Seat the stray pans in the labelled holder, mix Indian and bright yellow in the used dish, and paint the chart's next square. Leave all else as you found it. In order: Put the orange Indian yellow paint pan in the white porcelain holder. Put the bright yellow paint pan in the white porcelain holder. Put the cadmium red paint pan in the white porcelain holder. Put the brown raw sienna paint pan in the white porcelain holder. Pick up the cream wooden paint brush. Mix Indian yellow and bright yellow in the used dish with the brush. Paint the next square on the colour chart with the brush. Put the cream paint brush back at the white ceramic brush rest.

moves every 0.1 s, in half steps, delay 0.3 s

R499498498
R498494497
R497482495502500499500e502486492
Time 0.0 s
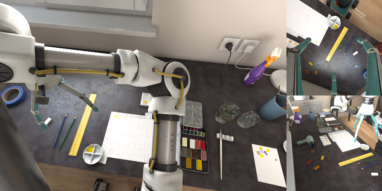C559 R438615311500600500401500514175t500404700i583548700m417548700e519583313

R496464493e502470483
R495446491e501452474
R497436490503500501500e502448471
R498432497e501444469
R499432498e501444469
R498434497e499444470
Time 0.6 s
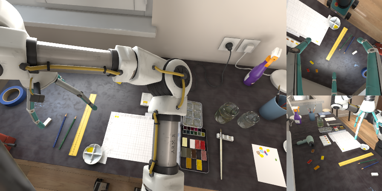C559 R438608309500600501401500514175t500404700i583548700m417548700e519575308

R497448499e499452475
R498456501e501460478
R497456499e499458478
R496448498e498454476
R496446498e497448474
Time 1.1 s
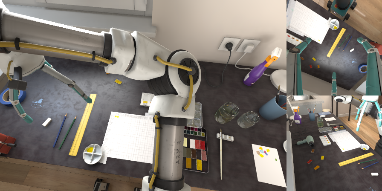C559 R438595309500600501401500514175t500404700i583548700m417548700e519563302

R498446501e497450474
R499446503e498450476
R499448503499500498500e499452478
R499458503e500458479
R498472504497500499500e501468486
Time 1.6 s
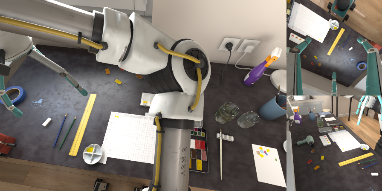C559 R438584310500600501401500514175t500404700i583548700m417548700e518552296

R498488504
hold
hold
hold
hold
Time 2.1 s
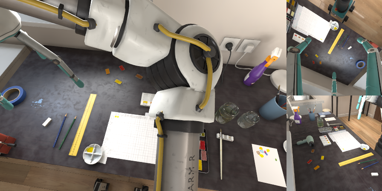C559 R438578310500600500401500514175t500404700i583548700m417548700e518545294

hold
B501501500
B506507500
B515518500
B524531500
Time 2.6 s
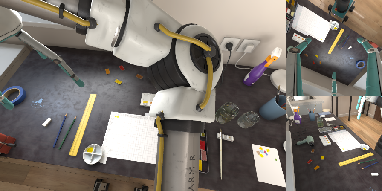C559 R438578311500600500401500514175t500404700i583548700m417548700e518545294

B531540500
B533543501
B532539501
B526531501
B517519500
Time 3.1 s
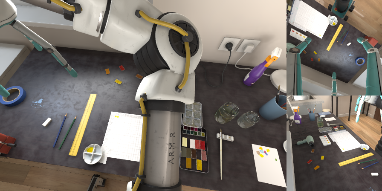C559 R426578323500600500401500514175t500404700i583548700m417548700e502545308

hold
hold
hold
hold
hold
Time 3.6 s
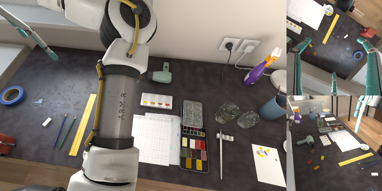C559 R414578334501600500401501514175t500404700i583548700m417548700e497545317

hold
hold
hold
hold
hold
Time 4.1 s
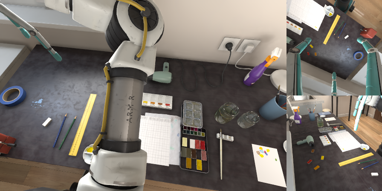C559 R416577334500600500401500514175t500404700i583548700m417548700e496545317

hold
hold
hold
hold
hold
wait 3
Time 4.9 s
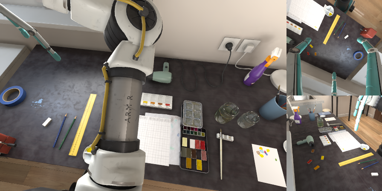C559 R416577334500600500401500514175t500404700i583548700m417548700e496545317

hold
R499498498503498505500t500504500i497498500m503498500e517500497
R500500500504498511500t500509500i492495500m508495500e532502495
R502500503509494520500t500512500i490494500m510494500e558498489
R504502507514492529500t500511500i490495500m510495500e580500482
R507504512521488532500t500511500i490495500m510495500e594506478
R507506512526486533500t500511500i490495500m510495500e593524481
R506508515530484531500t500511500i491494500m509494500
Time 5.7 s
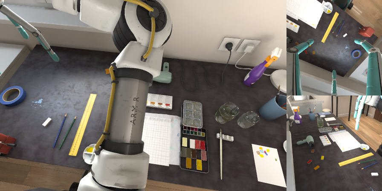C559 R415578335490599504401490511154t500417700i572542700m428542700e504544315

R503508517533484529500t500511500i491494500m509494500
R504510519536484526500t500511500i491494500m509494500
R502512520537482525500t500511500i490495500m510495500e565572493
R503514521538482522500t500511500i490495500m510495500e559582494
R504516523537480520500t500511500i490494500m510494500
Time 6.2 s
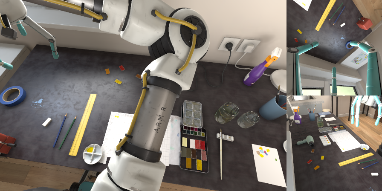C559 R416579340466591523406467495119t500435700i557533700m443533700e522552312

R506518527539480519500t500511500i490494500m510494500
R507518528538478517500t500512500i490494500m510494500
R507520528540478516500t500512491i490494493m510494493
R507522528539480515500t500512481i490494484m510494484
R506524527540482514500t500512470i490494474m510494474
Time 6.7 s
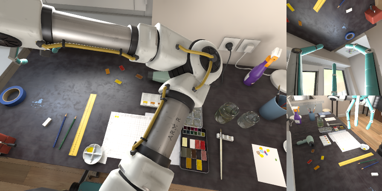C559 R416582347448575541414458470083t500453700i542524700m458524700e534568310

R507526528542482513500t500511477i490495475m510495475
R508528530542480513500t500503498i498499499m502499499
R508530534541478511500t500508497i491495496m509495496
R511534540537474509500t500502497i498499495m502499495
R513540546534470503500t500500493i500500490m500500490
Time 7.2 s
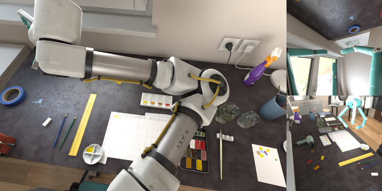C559 R417586355435556551425462446046t500471670i525515672m475515672e544587303

R517544553529466495500t500498498i503502496m497502496
R518548555525464488500i500500499m500500499
R520548555521464481500
R521550553519464477500i499499500m501499500
R522548550516466472500
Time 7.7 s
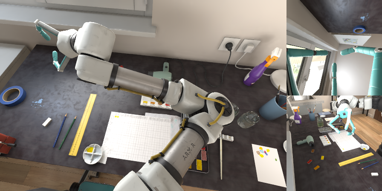C559 R420594365423543547441477423042t500473667i524514668m476514668e552598295

R520548546513468470500
R517544541510472464500
R514542536509474460500
R514540531510478457500
R513540527510480457500
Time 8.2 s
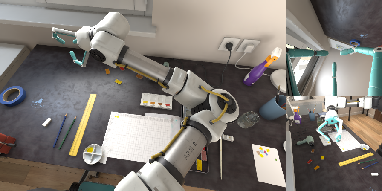C559 R424606375422554532460497409040t500474667i523513667m477513667e550593298

R514540524510482457500e465462532
R514540524512484456500
R514542524512484456500
R515546526512482456500
R519552528507480457500
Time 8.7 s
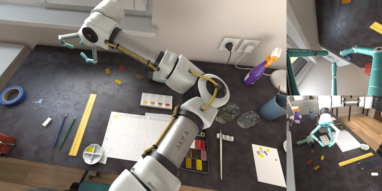C559 R429617381438574526476514404040t500474667i523513667m477513667e543585305

R520558527507480457500
R522560526506480458500
R524564525503480457500
R527568526498480457500
R528574528496478456500
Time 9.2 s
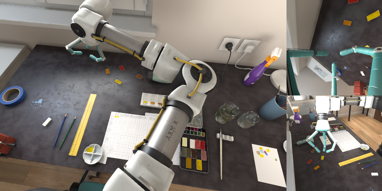C559 R435630387460588524497525403040t500474667i523513667m477513667e533581311

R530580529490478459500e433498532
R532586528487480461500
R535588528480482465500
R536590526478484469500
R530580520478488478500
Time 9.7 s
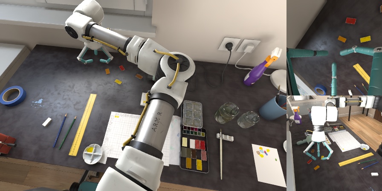C559 R443647393485598515520518404040t500474667i523513667m477513667e520580318

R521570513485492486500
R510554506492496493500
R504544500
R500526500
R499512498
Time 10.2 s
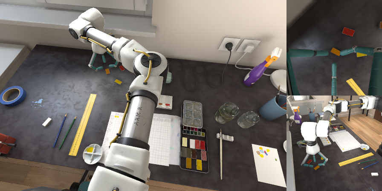C559 R450665396500600500530500404040t500474667i523513667m477513667e506586322

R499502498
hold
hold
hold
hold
